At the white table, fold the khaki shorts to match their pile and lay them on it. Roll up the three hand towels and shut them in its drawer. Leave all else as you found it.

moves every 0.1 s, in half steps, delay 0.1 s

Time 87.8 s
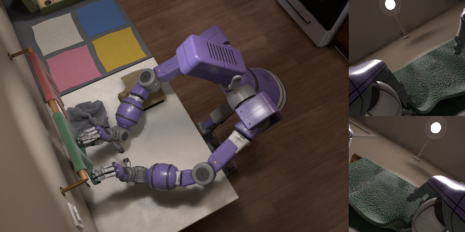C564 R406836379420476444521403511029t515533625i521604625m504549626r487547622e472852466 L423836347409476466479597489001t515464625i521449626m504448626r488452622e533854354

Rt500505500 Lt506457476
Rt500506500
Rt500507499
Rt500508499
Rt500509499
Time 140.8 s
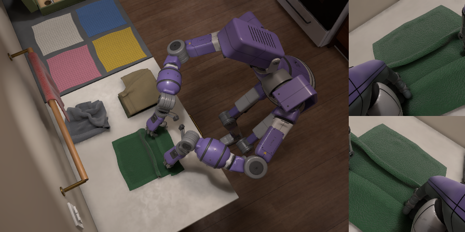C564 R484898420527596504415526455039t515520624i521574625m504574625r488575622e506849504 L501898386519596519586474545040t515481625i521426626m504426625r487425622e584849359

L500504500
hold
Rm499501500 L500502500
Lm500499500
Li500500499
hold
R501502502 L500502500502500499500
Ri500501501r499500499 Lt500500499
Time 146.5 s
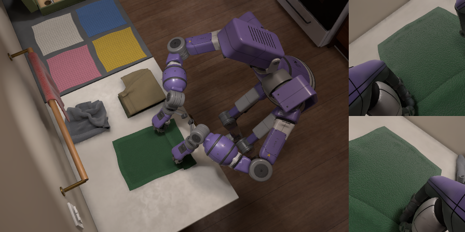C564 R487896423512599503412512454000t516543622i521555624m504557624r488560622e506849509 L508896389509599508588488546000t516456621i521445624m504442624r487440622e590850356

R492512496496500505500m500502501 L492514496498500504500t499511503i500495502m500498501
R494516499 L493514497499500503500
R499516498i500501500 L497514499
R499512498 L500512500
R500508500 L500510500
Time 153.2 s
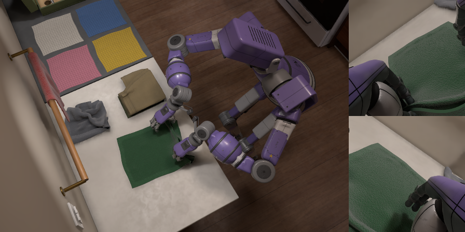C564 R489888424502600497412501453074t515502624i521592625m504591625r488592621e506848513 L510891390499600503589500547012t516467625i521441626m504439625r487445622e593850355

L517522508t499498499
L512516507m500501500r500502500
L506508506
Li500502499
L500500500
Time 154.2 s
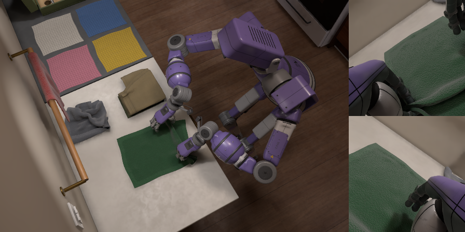C564 R489888424502600497412501453074t515502624i521592625m504591625r488592621e506848513 L513895392499600503588499547022t515471625i521435626m504434626r487439623e595852355

Lt500519499i500480499m500484499r501479499
L499498498t500511499m500489499
Lr500494499
L500500500
hold
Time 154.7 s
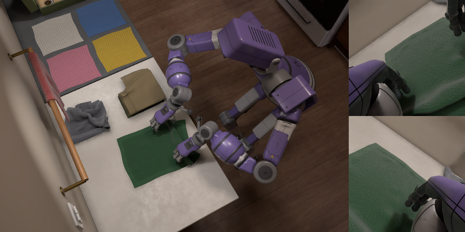C564 R489888424502600497412501453074t515502624i521592625m504591625r488592621e506848513 L513894392499600503588499547060t515491624i521415625m504416625r488416622e595851354

hold
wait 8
L499492498
L495484496
L492482496
L492482496
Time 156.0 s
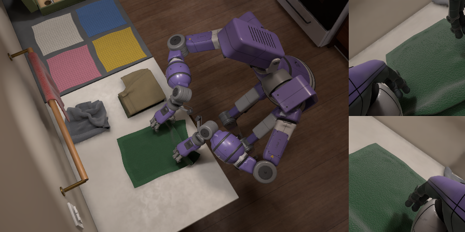C564 R489888424502600497412501453074t515502624i521592625m504591625r488592621e506848513 L512892391499600503589499547060t515491624i521415625m504415625r487415622e594850354

L493480497
L493482497
L496490498
hold
hold
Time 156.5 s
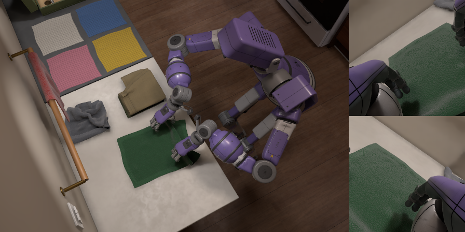C564 R489888424502600497412501453074t515502624i521592625m504591625r488592621e506848513 L511888391499600503588499547060t515491624i521415625m504415625r487415622e593848354

hold
B492501500
B477501499
R506496501 B461502499
B450503499
B445504499
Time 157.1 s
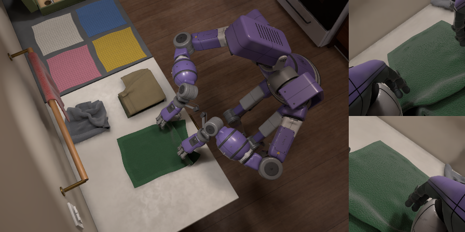C564 R502888430502600497411501453074t515502624i521592625m504591625r488592621e519848519 L524888397499600503589499546060t515491624i521415625m504415625r487415622e606848360

B447504499
L497502499 B455503499
B469502499
L494504499500500500500 B484501499
hold
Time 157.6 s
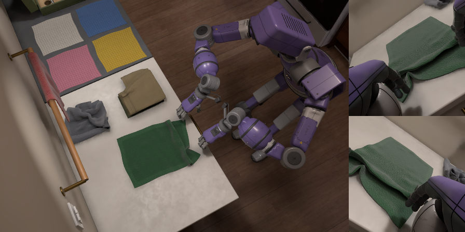C564 R522888440502600497411500454074t515502624i521592625m504591625r488592621e538848528 L543888406498600503589500546060t515491624i521415625m504415625r487415622e625848369

hold
hold
hold
hold
hold
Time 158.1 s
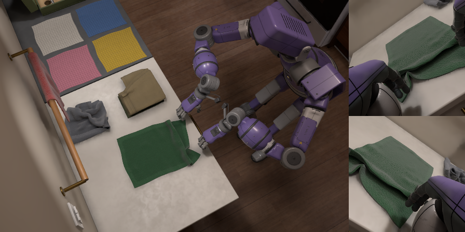C564 R521888439502600497411501454074t515502624i521592625m504591625r488592621e538848528 L542888406499600503589500546060t515491624i521415625m504415625r487415622e624848369

hold
R498500497501500497500 L492500491501500497500
R496500493502500496500 L483500482504500495500
R492502488504500492500 L476502475504500492500
R490504485505500489500 L471502471504500492500
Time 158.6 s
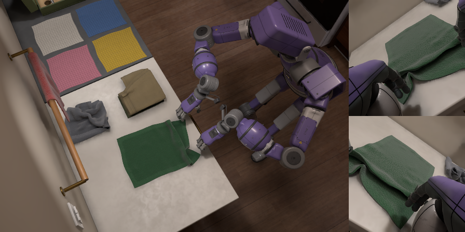C564 R520888438505600499411504454074t515502624i521592625m504591625r488592621e538847525 L539889403502600505589496546060t515491624i521415625m504415625r487415622e623847369

R490504485505500489500 L470504470506500491500
R491506489504500492500 L472508473506500491500
R492508491504500492500 L477508480504500492500
R493510493503500493500 L483510485503498493500
R494518494503500493500 L490518492503498493500
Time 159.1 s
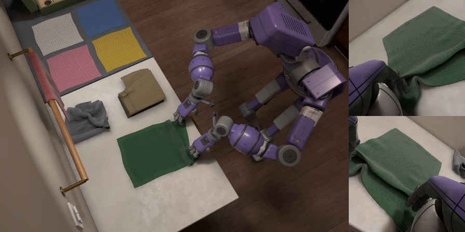C564 R518890435514599503412513454074t515502624i521592625m504591625r488592621e537847520 L533891396510599510588486546060t515491624i521415625m504415625r487415622e618846371

R496528498 L495528496
R497530499502500496500 L496532498501500497500
R499530498 L499530498501500497500
R499524498 L499524498
R500518500 L499518498
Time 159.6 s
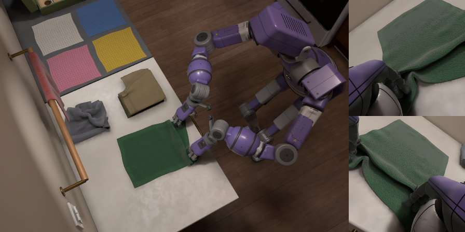C564 R517898434517598505413517455074t515502624i521592625m504591625r488592621e538850519 L532898396514598511587483546060t515491624i521415625m504415625r487415622e617849373

L500510500
R500504500
hold
Li499500500
R501500502m500501501
R502500506 L504500502
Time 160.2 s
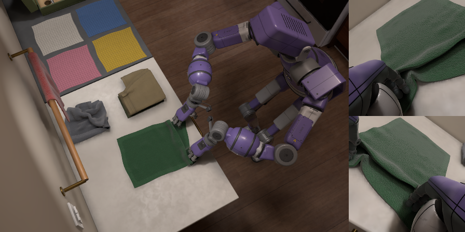C564 R517899434517598505413517454075t515502624i521592625m504592625r488592621e539850519 L532899396513599511587483546060t515491624i521415625m504415625r487415622e617850373

R502502511 L509502503i500501500e507494493
R503502515499500503500 L515502504501500502500
R505502518 L518502505499500503500m500501500
R506502520499500503500m499499500 L521502505
R506502523497500502500 L522502507498500504500
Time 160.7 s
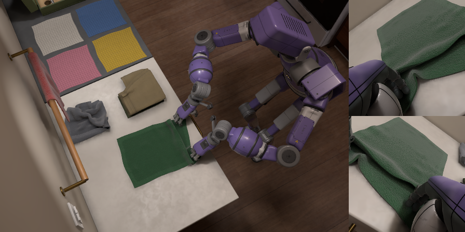C564 R518899438514599504412515454075t515502624i521592625m504592626r488592621e539851524 L536899397512599510588485546060t515491624i521416625m504416625r487415622e621849371

R507504522497500502500 L522502507
R509502520499500503500e501496523 L522502507499500503500m499500500
R511502519499500503500e500494522 L520502508498500504500
R509502518498500504500 L520502508498500504500
R511504517498500504500m500499500 L521502510498500504500
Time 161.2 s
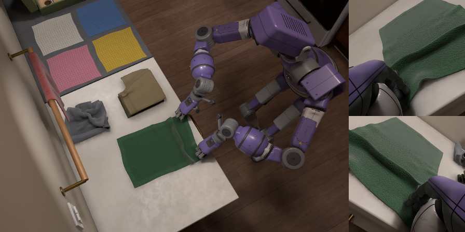C564 R521899444510599501412510454075t515502624i521592625m504592625r488592621e540851531 L542899399507599508588490546060t515491624i521416625m503416625r487415622e626851369

R511502517498500504500 L521502510
R513502515 L521504510499500503500i500499500m501500500
R513504515499500503500 L521502510498500504500
R514504514498500504500 L521502510498500504500
R513502515498500504500 L521502510498500504500
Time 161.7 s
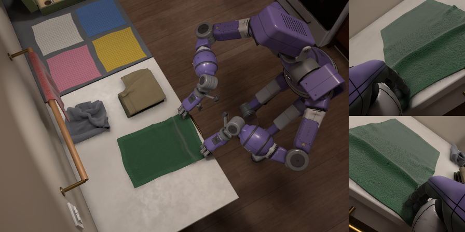C564 R524900448507600500412506454075t515502624i521592625m504592625r488592621e541852536 L547900401504600506588494546060t515491624i521416625m504415625r487415622e631852368

R512502514499500503500m501499500 L518502509m500501500
R511502509499500503500 L514502507498500501500
R509502506 L509502506498500501500
R505502504498500501500 L507502503
Rm499500500
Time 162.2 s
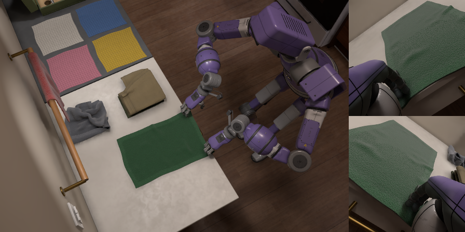C564 R526900450505600498412504453075t515502624i521592625m505591625r488592621e542853539 L550900403502600505589496546060t515491624i521416625m504415625r487415622e633853367

Lm499502501
hold
hold
R500496500t500506500i500494500m500494500r500494500 L498496501500500500500t500495500i500506500m500506499r500506500
R499490498501502502500t500511500i500488500m500489500r500488500 L498492501499500503500i500510500r500510500
R498486497499500503500t500512500i500487500m500488500r500487500 L497486502498500504500t500495500i500505500m500506499r500505500
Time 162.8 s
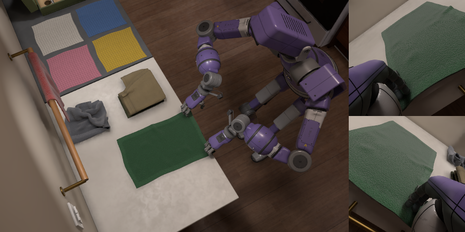C564 R526899450504600499411503454064t515507624i521586625m504586625r488587621e542852538 L550899403501600504589497546052t515487624i521421625m504420625r487420622e633853367

R498484494498500504500t500511500i500489500m500488500r500488500 L492484503498500504500t500496500i500505500m500505500r500505500
R499488491496500505500t500504500i500495500m500495500r500495500 L489488505498500504500t500496500
R498494487496500505500t500502500i500496500m500496500r500496500 L486494504499500506500t500496500
R497500485497500507500t500503500 L483500507497500507500t500497500i500502500e486500504
R495502482497500507500t500500499i500499500m500499500r500499500 L478502510496500508500t501486498i500508499m500504499
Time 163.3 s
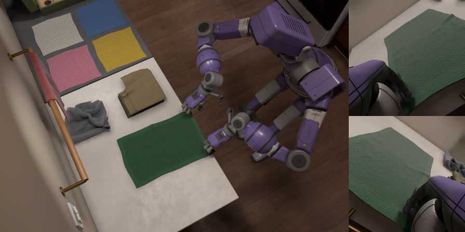C564 R526897447500600496411498454043t515516624i521575625m504575625r488575621e541853537 L547897404496600502589502546041t515482624i521426625m504425625r487425622e631852368

R496502479496500508500t501510498i500495499m500497499 L476502511496500508500t500498500i500502500m500501500
R494502477496500508500t500502500i501500500m500499500 L477502508497500507500t500502500i500498500
R492504481497500507500t500507500i500496500m500498500 L478502507497500507500
R493504486496500505500t500497501i500502500m500501500e499498491 L481504503496500505500
R493506490496500505500i500502500 L487508499496500505500
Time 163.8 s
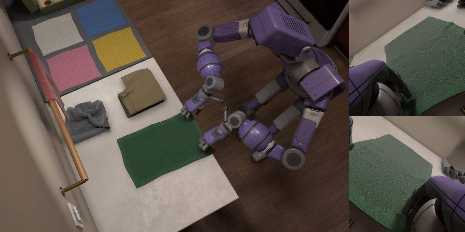C564 R524898442494600493412491454034t515523624i521571625m504573625r488575621e541854533 L541897406490600499588509546039t515480624i521426625m504426625r487425622e627854370

R494510494497500507500 L492510498497500507500
R496516498498500504500 L496514498
R496516498498500504500 L496516498498500504500
R497514499 L497514499
R500510500 L500510500
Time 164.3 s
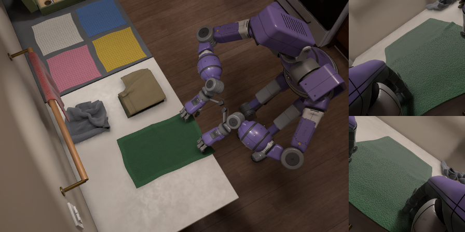C564 R522901441490599491412487454040t515519624i521574625m504574625r488575621e542856533 L539901406486599497588514546039t515481624i521426625m504426625r487425622e627856371

hold
R500502500
hold
Rm499500501
Lm500499500
R501500502498500501500 L504502502
R505502504 L508502504499500503500
R509502506499500503500 L514502507
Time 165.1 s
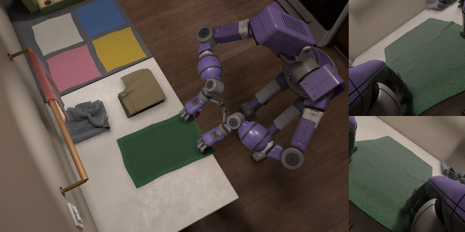C564 R523901441489599490412486454040t515519624i521574625m504575626r488575621e543856534 L540901406486599497588514546040t515481624i521426625m504425625r487425622e628857371

R512502507499500503500 L517502508499500503500
R512502507 L516502509m500501500
R511502505498500501500m501499500 L516502509498500501500
R508502504 L512502507498500501500i501500500m500502500
R507502503498500501500 L508502504m500502500
